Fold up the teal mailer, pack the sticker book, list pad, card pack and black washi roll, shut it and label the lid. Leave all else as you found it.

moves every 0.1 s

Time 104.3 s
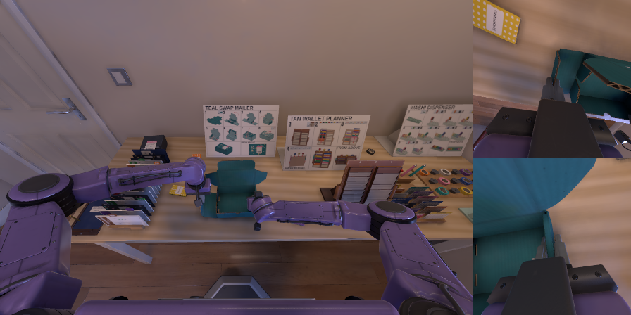C548 R525676342499578562600498505014e602606288 L464662333498600500600502505002e396581292 E500548

L526470502
L531473502
L535479502e519493513
L536485502
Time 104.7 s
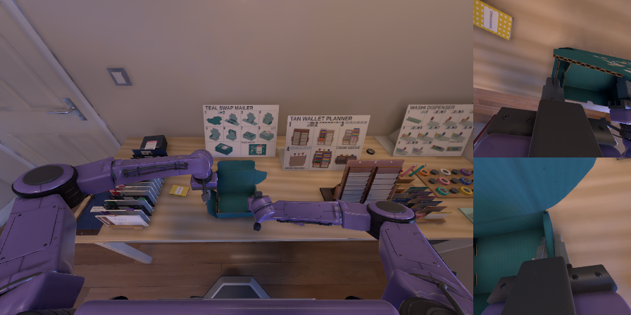C548 R524676342499578562600498505014e602606288 L472653333498600500600502505002e400577296 E500548

L531491502
L521496502
hold
hold
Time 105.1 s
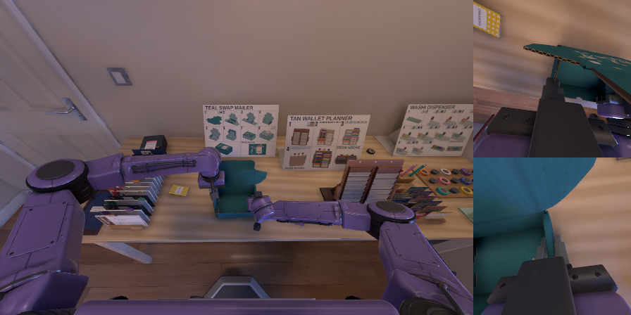C548 R524675342499578562600498505014e602606288 L478652334499600500600501505002e405576299 E500548

hold
L501500501
hold
hold
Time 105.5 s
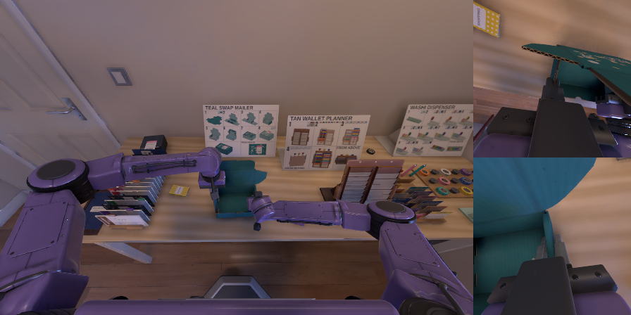C548 R524675342499578562600498505014e602606288 L479652334499600500600501505002e405576299 E500548

L500500501500500499528
L499498502
L493490502503500498500
L486481503505500497500
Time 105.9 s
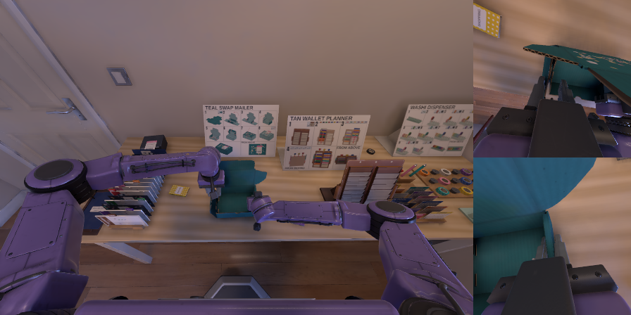C548 R524675341499578562600498505014e602606287 L478650334500600501600500505030e405576298 E500548

L471476505509500496500e466493478
L457478507511500495500e453496466
L442488508514499494500e443503453
Re498504499 L433499509515499493500e442508443
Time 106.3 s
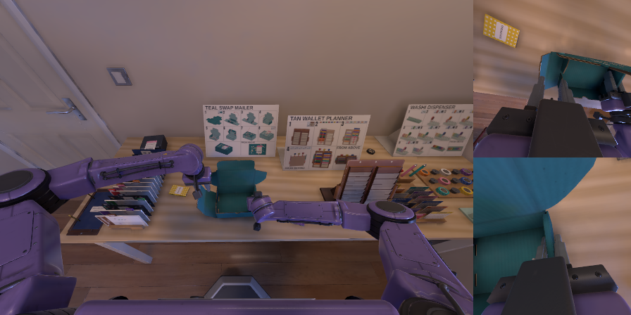C548 R524675341499578562600498505014e602606287 L465644336506599513600494505030e393574290 E500548

L432515509514499493500e449514442
L439529508513499494500
L456541506509499496500
L473548504
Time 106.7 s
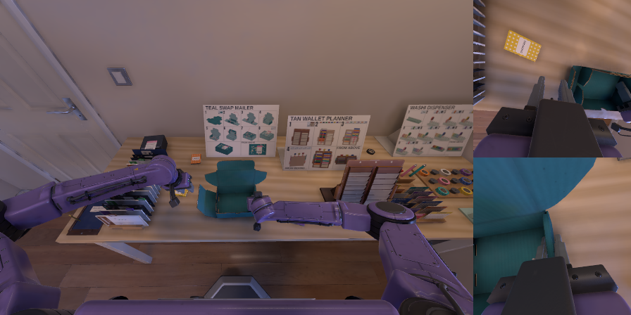C548 R524675342498578563600498505014e602606287 L448653338512596525599487504030e379579274 E500548

L488548502
L497542501501500500515
L510530501
L520517501500500500540e511509515
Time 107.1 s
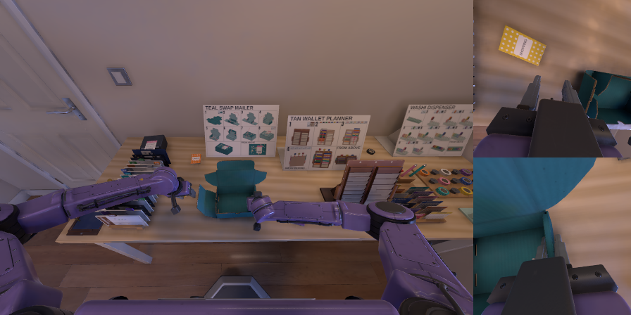C548 R524675341499578562600498505014e602606287 L448665339512596526599486504059e379583274 E500548

L526505501500500500530e513507517
L527496501e512504516
L530488502e513500517
L533482502e515498519
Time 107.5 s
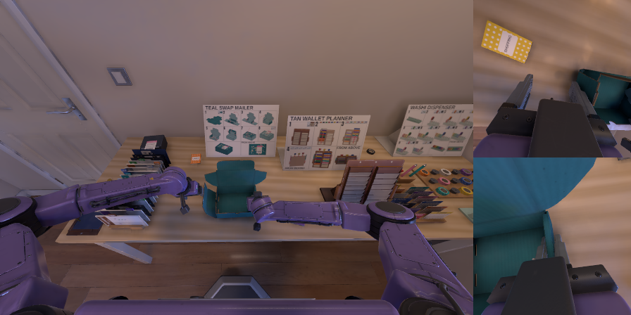C548 R524675341499578562600498505014e602606287 L456664339512596526599486504075e383584279 E500548

L536478502
L536477502
L534478502
L531480502
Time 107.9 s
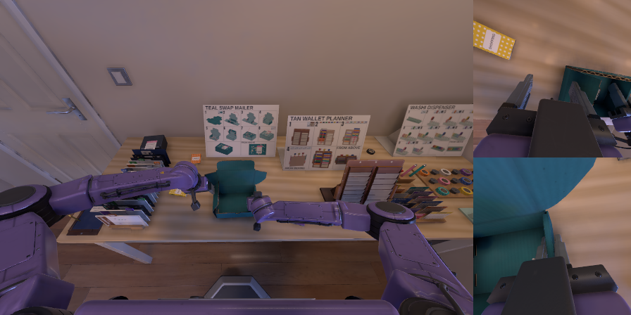C548 R524675341499578562600498505014e602606287 L466657339512596526599486504075e388582285 E500548

L530488502502500500500
L528496502504500500500
L527506501509499500500e517509513
L525512501514498500500
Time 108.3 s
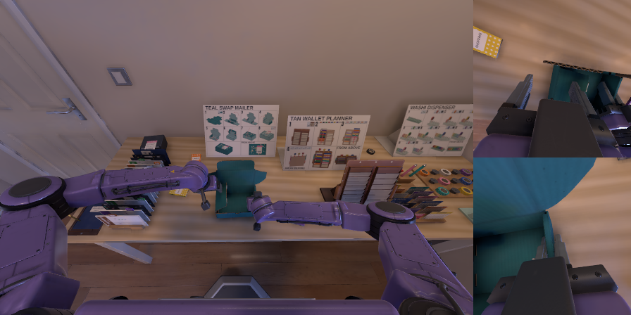C548 R524675341499578562600498505014e602606287 L475656340511594531599487504075e394581290 E500548

L521517500517497500500
L518519500519497501500
L517519499519498504500
L516517500519499507485
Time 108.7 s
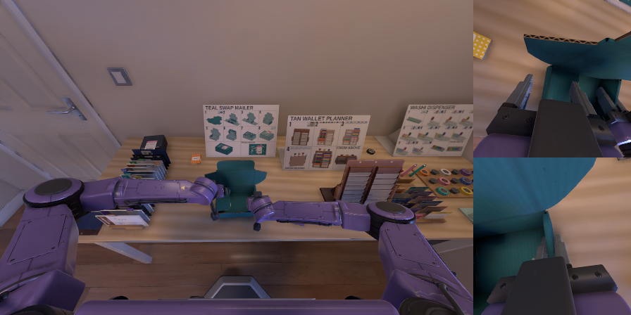C548 R524675341499578562600498505014e602606287 L480661340508587549599488505075e398587293 E500548

L515517499518499509500
L511518500516499509484
L505520499512499509500
L500520500507500508492e515518503
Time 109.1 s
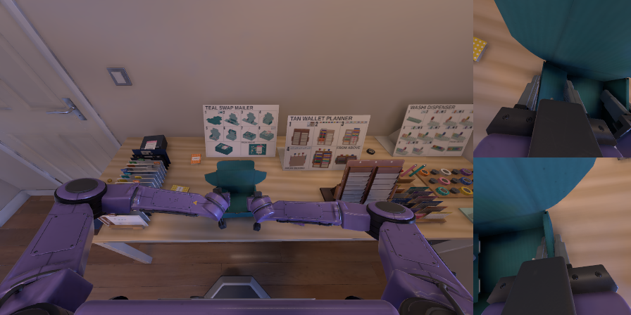C548 R524675341499578562600498505014e602606287 L483666340499578563600497505044e405592297 E500548

L495518499e507513500
L495519499501500503490
L493513500500500501490
L494510500500500500483
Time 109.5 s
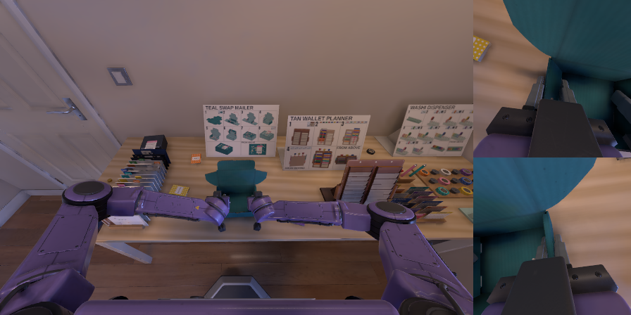C548 R525675342499578562600498504014e602606288 L481670340496576565600501505027e407595297 E500548

L494509500
L496511500499500500490
L497510500499500500490
L499509500499500500490
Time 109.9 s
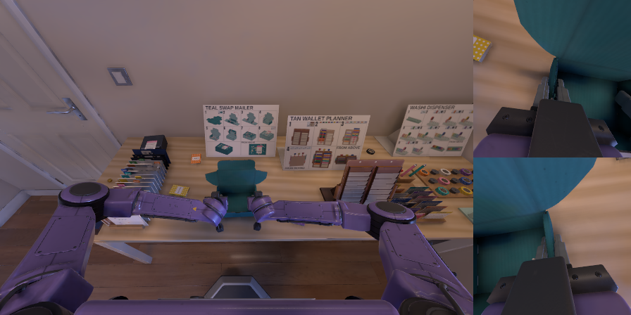C548 R525675342499578562600498504014e602606288 L480671340498576565600500504016e405595296 E500548

L500508500499499500491
hold
L500507500
hold
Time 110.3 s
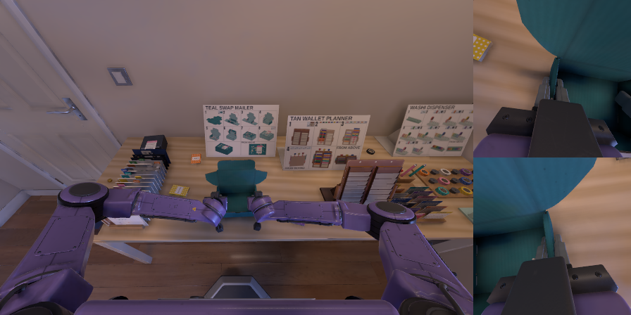C548 R525675342499578562600498504014e602606288 L480671340498576565600499504014e405595296 E500548

hold
hold
hold
L501509500499500501506
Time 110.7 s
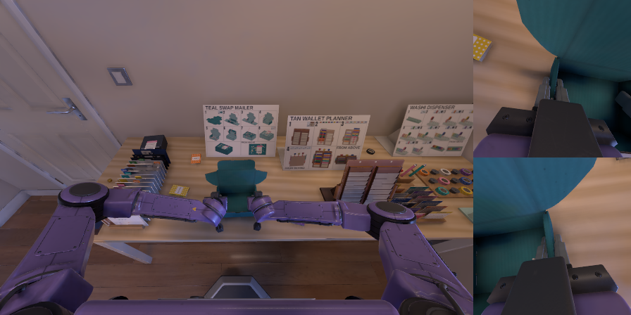C548 R525675342499578562600498504014e602606288 L480671340497576565600499505013e405595296 E500548

L501512500
L501516500
L501520500
L501523500
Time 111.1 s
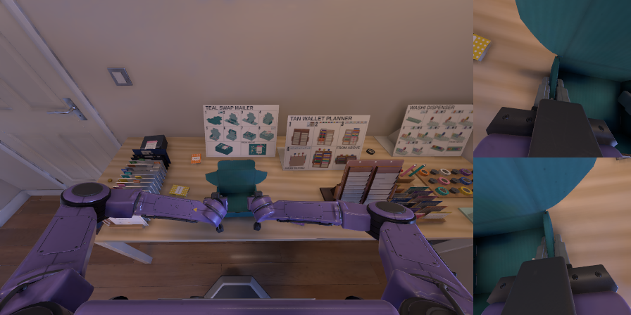C548 R525675342499578562600498504014e602606288 L480673340497576565600500504015e406596296 E500548

L501523500
L501522500
L501521501
L501520501
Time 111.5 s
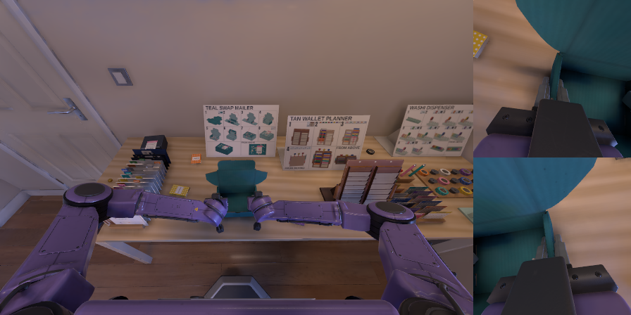C548 R525675342499578562600498504014e602607288 L480675340497578563600500505014e406596297 E500548

hold
L501517502
L501516502502500500500
hold
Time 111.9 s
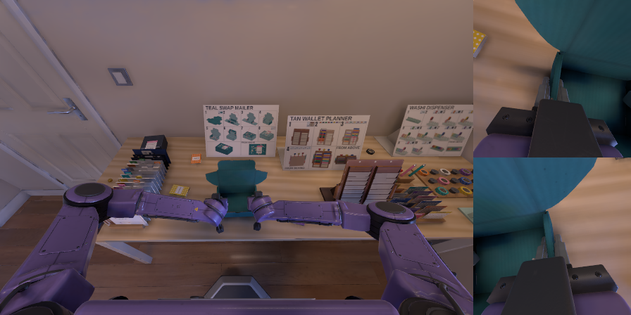C548 R525675342499578562600498504014e602607288 L480675340497578563600500504014e406596297 E500548

L501516502
hold
hold
R500501501502500499510 L501508502502501500510
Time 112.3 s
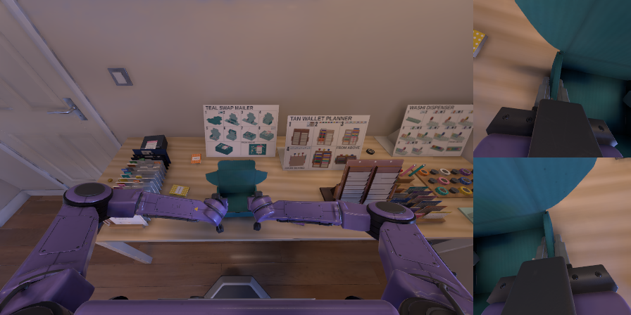C548 R525675342499578562600498504014e602607288 L480675340497578562600500504014e406596297 E500548

R501497500502501499500 L502499502
R501489499 L502489502
R501480499 L501479502504500501500e495495499
R501468500 L500467502
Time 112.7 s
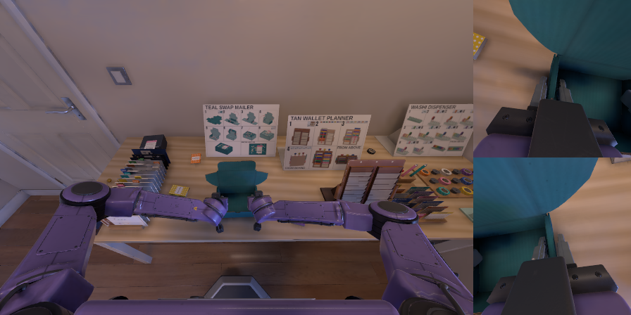C548 R525672340500578563600497503024e603606287 L480672339498578563600500503024e406595295 E500548

R500458500502501500500 L499457500
R499454500 L499453500
R500455500500501500540 L499454500501500500540
R507463498497501500540 L499459500499496499540
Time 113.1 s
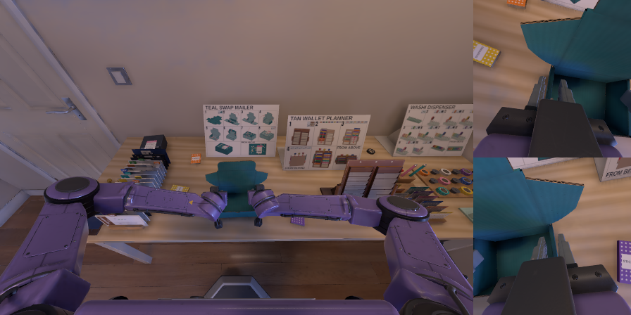C548 R525658341501577564600497502041e605601288 L480659339498577564600500503044e403589295 E500548

R516472494493503501540 L497465499496491497540e496486500
R530477489487505501527 L485472495492483494519e489488495
R542479485482507502500e530478481 L469478491489476491500e479490486
R556484479476509502500e536476472 L450486486487470489500
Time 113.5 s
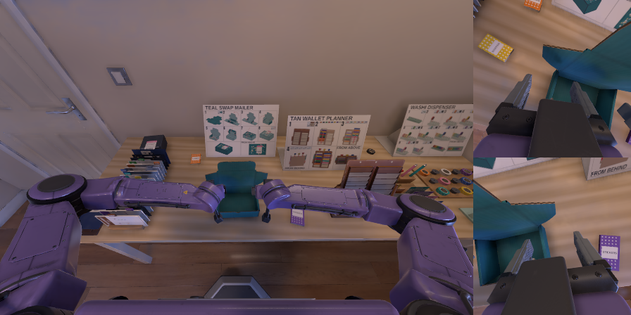C548 R534651338502585553600499498084e610595286 L475650337493582557598495520079e400585294 E500548

R568491474472511503500e541476462 L434494483485465487500
R577498471469513503500e542475456 L425500486483462486500
R580504469468513504500e537478454 L422502493482459485500
R574513471469513504500e529484459 L426503509481458484500
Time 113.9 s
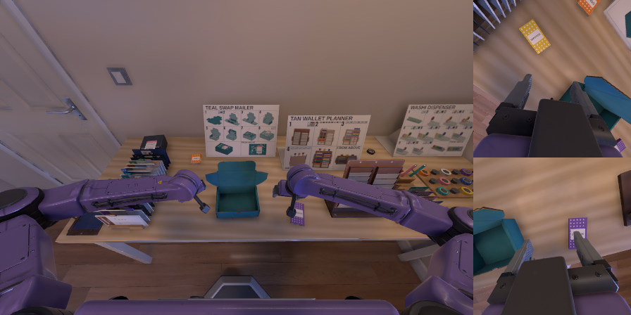C548 R556650329504597525599499486084e623588274 L454649334487592538581488557079e387582283 E500548

R565521474472512504500e520491467 L431502525481457484500
R550529480477509503500 L438502542482458484500
R535533486484507502500 L446503551482459485500
R520533492 L457512547483462486500
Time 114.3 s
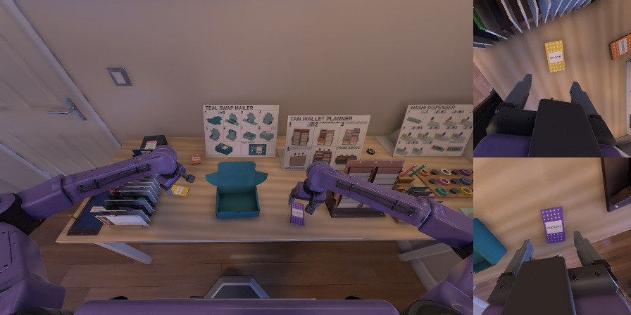C548 R571659323502600501597498477084e628586265 L435651346491599514547492588079e382580278 E500548

R510530496495502500500 L469521537485466487500
R504525499 L481530522489474490500e513512514
R501520499 L490535510494483494500e509516508
R500513499 L496533503497491497500
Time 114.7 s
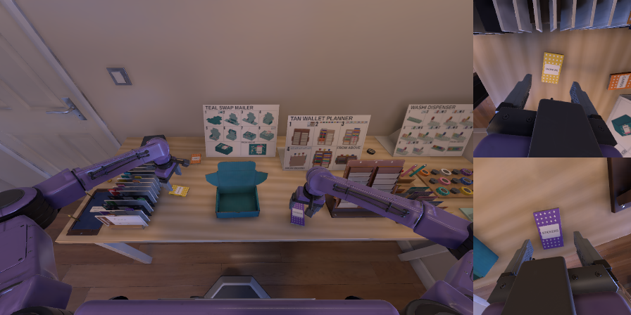C548 R573666322502600498597497476084e628588265 L429659353499600500521500598079e386582283 E500548

L499529500
L500524500
R501501500 L500520500
L501513501
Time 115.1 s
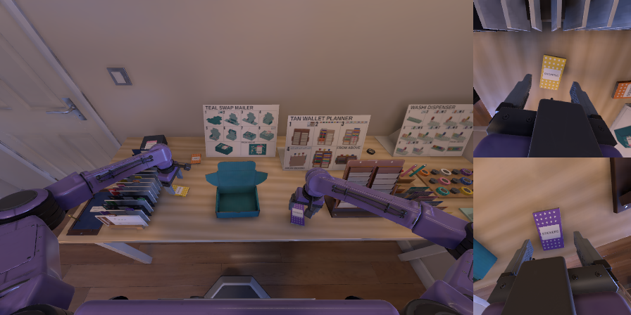C548 R572667322502600499597497476084e627588266 L429666353500600500519500598079e388585284 E500548

hold
hold
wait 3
R499500500 L499500499
hold
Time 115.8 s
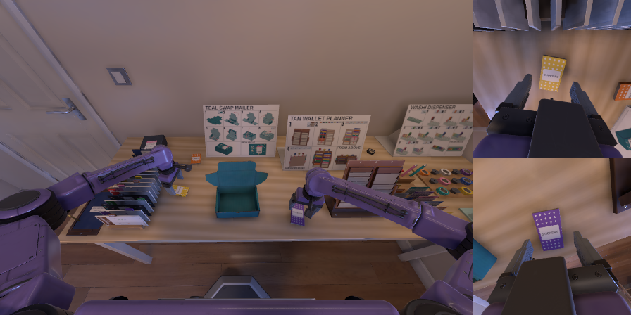C548 R573667323502600499597497476084e627588265 L429667353500600500519500598079e388586284 E500548

L498499498
L499499499
hold
hold
R500507500501501501500 L500507499
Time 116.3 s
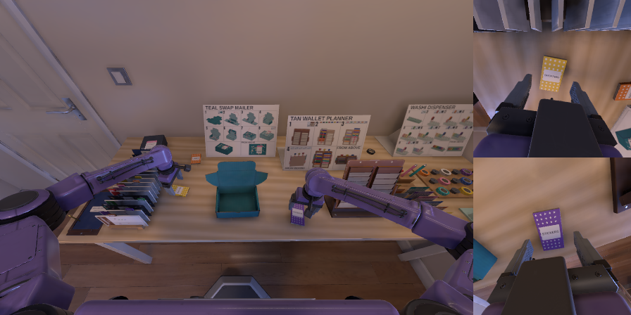C548 R572667323502600499597497476084e627588266 L428667353500600500519500598079e388586284 E500548

R499514500 L500514499
R499519500501501502500 L499519499
R498520500501501502500 L499520499
R499518500 L500518499e503511500
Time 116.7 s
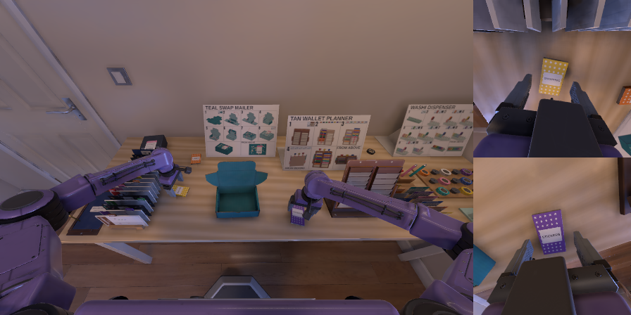C548 R572672323501600500597499475084e627590266 L428671353500600500519500598079e389587285 E500548

R499516500 L500516499e502510499
R500513500 L500513500
R500511500 L500511500
R500509500 L500509500
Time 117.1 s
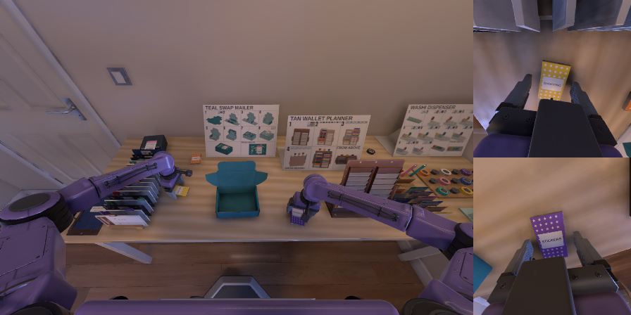C548 R572676323500600500597500474084e626591266 L428676352500600500519500598079e390590285 E500548

R500507500 L500507500
R500505500 L500505500
hold
hold
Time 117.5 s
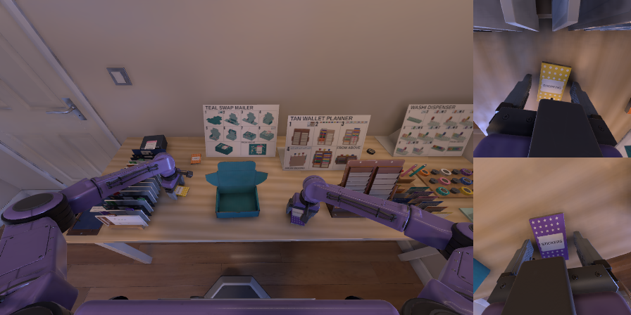C548 R572678323500600500597500474084e626592267 L428678352500600500519500598079e390591285 E500548

hold
R500500499500500500469 L500500499500500500469
hold
hold
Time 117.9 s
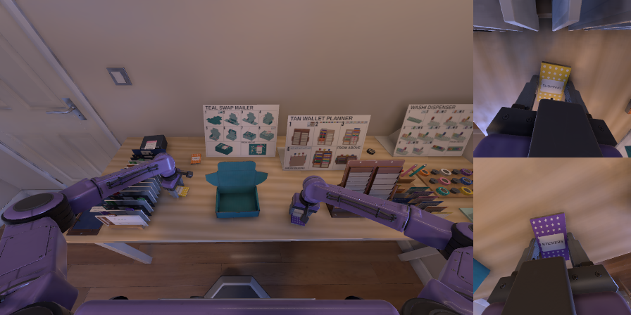C548 R572678323500600500597500474057e626592267 L428678352500600500519500598051e390591285 E500548

R500500500 L500500500
R500499500 L500499500
R500494500500500500493 L500494500500500500495
R500486500500500500504 L500486500
R500475500e504495494 L500475500
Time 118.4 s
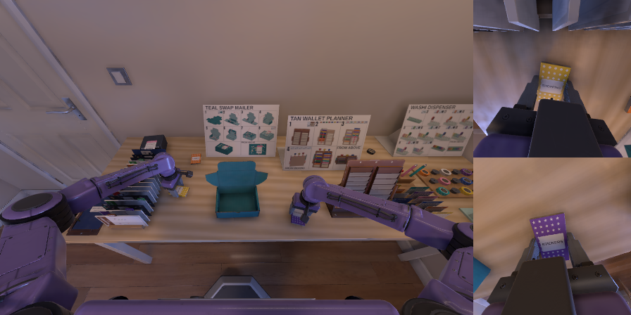C548 R572677322500600500597500474057e626591266 L428677352500600500519500598051e390590285 E500548

R500466500e506490493 L500466500
R500462500e506489493 L500462500
R500462500 L500463500
R500467500 L500467500
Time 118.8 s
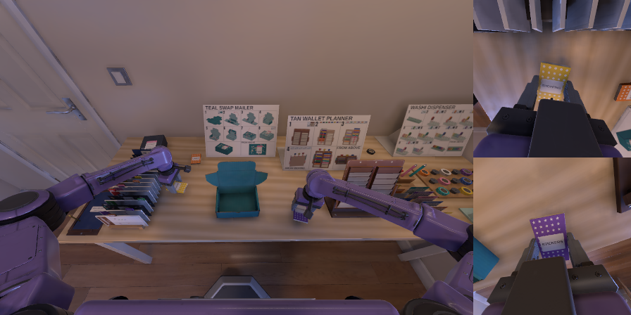C548 R572666323500600500597500474057e628588265 L428667352500600500519500598051e387586284 E500548

R500473500 L500472500
R500482500 L500481499
hold
hold
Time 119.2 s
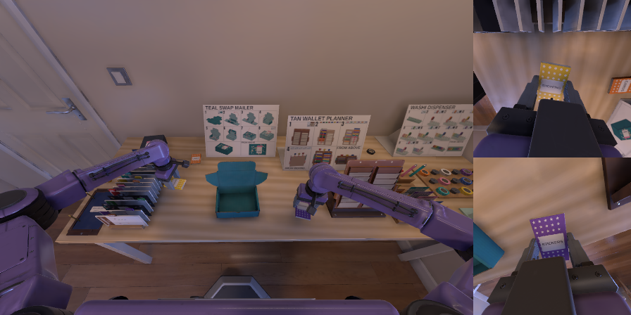C548 R572660323500600500597500474057e629586264 L428660352500600500519500598051e386583283 E500548

hold
hold
hold
R491498500500492500500
R480496500500483500500
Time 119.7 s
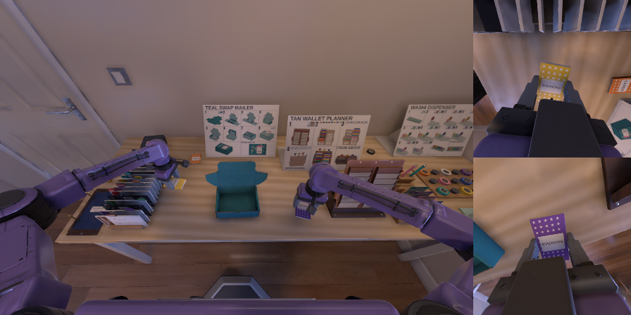C548 R572659323500600500597500475057e629586264 L428659352500600500519500598051e386582283 E500548

R466494501500470500500
R457493501500461500500e484509526
R450492501500454500500e479511531
R446491501500451500500e476512533
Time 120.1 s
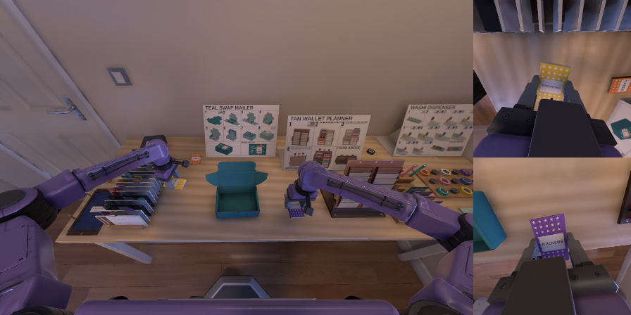C548 R560658323500600500599500510057e625588271 L428659352500600500519500598051e386582283 E500548

R445491502500450500500e473511535
R445491502500450501500e470510535 L501500500
R445490502500450501500e468509534
R444490501500449501500e465508533
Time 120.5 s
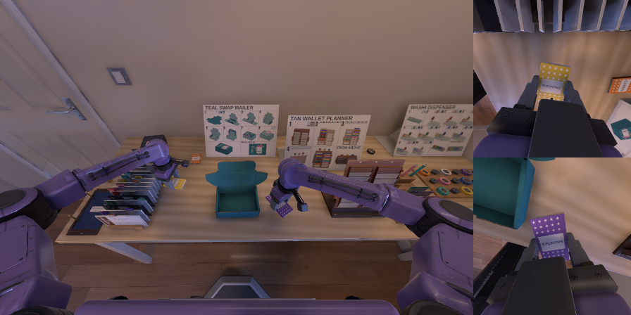C548 R544655324500600500581500559057e616591282 L428659352500600500519500598051e386582283 E500548

R444490501501449500500e462509532
R443490502501449500500 L499500500
R444491502501449500500
R444492504500451500500e454507528
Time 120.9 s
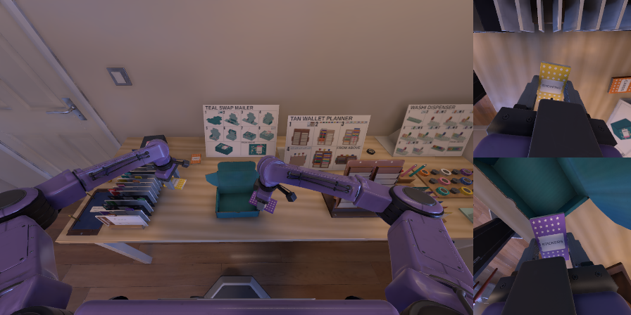C548 R527652324500600500540500592057e604593292 L428659352500600500519500598051e386582283 E500548

R442497511500458500500e449510526
R441505518500467501500e444513523
R447521523500479501500e446518517
R457535524e453522509
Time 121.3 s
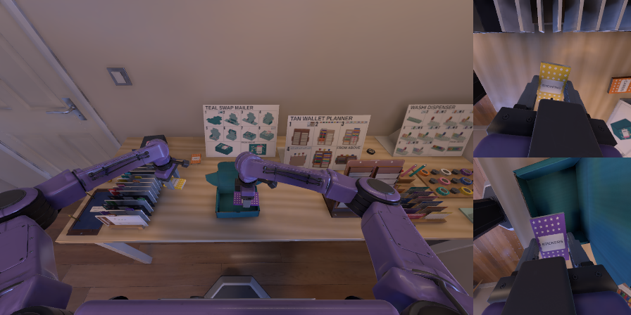C548 R510653329500600499501501600057e588596299 L428659352500600500519500598051e386582283 E500548

R473545518e467525501
R487547510e480525496 L501499500
R496542504e490522493
R500536501e495518493
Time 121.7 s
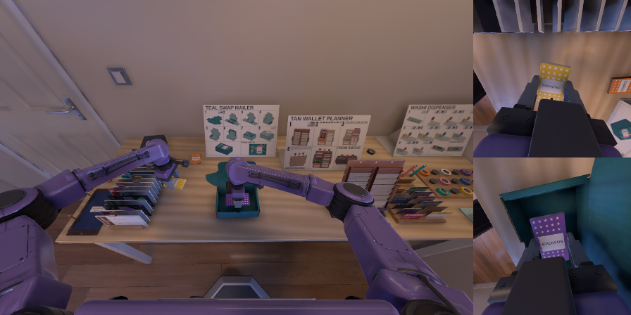C548 R503666333500600499497501600057e579603299 L428659352500600500519500598051e386582283 E500548

R501529500e497514494
R500523500
R500518500
R500514500
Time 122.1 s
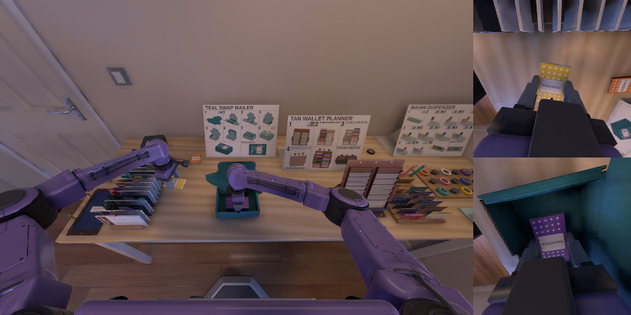C548 R503674333500600500497500600057e578607298 L428659352500600500519500598051e387582283 E500548

R500511500
R500508500 L501499498500501500500
L506498492500505500500
R501503500500499500510 L513497484500510500500e495502494
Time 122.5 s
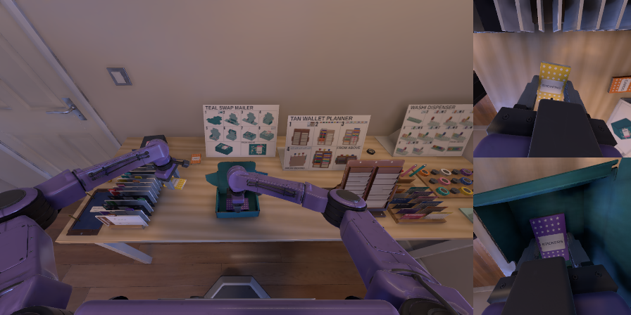C548 R503677333499600500497500600057e578608297 L429659352500600500520500598051e386582283 E500548

R501501499500499500508 L523496473500518500500
R501499499 L533494463500524500500
R500491499 L542492452500532500500
R500481500e503493503 L550490445500537500500e495499494
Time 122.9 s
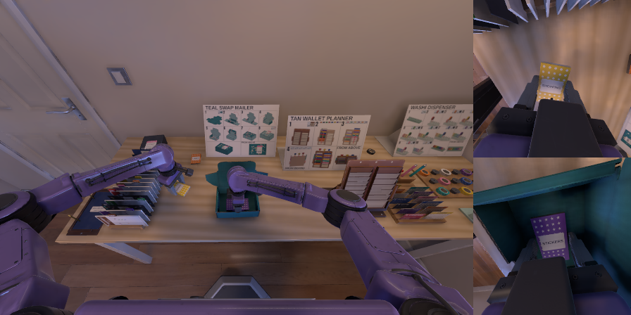C548 R503677333499600500497500600065e578608297 L437658343500600500540500591051e384582280 E500548

R500466500e505487505 L560489444499542500500e502501503
R501454499e508481507 L567489449499545500500e512503514
R507442495e515473508 L576488462499546500500e527503529
R516438489e524469505 L582488476499546500500e540503540
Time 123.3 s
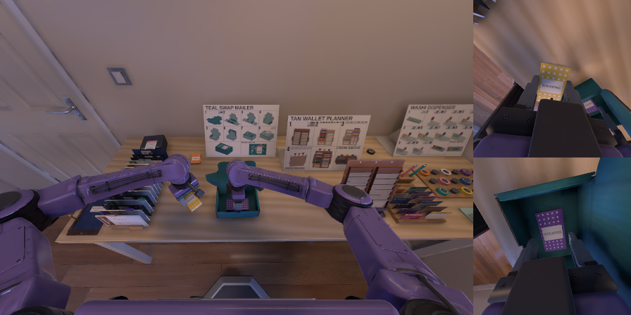C548 R503665333499600500497500600065e580603299 L456654327500600500576500565051e387583283 E500548

R535446479e541472497 L586488489499546500500e554504545
R553460472e556477485 L588489499500544499500e563505546
R570476474e567484473 L588493508500540499500e570507542
R579487480e569488464 L585499517500534499500e573510536
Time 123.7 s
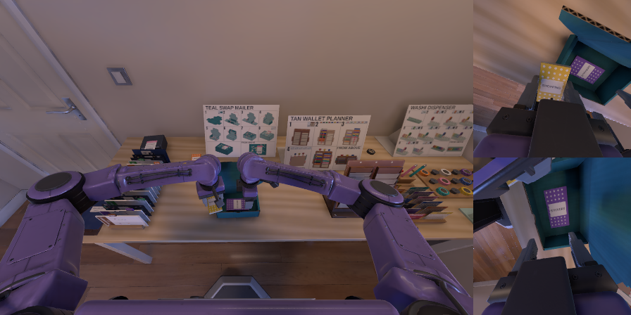C548 R516651326499600501497499600065e595596296 L481651325499600499597501524051e404584297 E500548

R581494487e566490458 L572513524500523499500e568516526
R579497491e559491455 L556527529e560521517
R570498494e549491457 L536538524501505499500e543525507
R560498495e540491461 L519543516e527525501
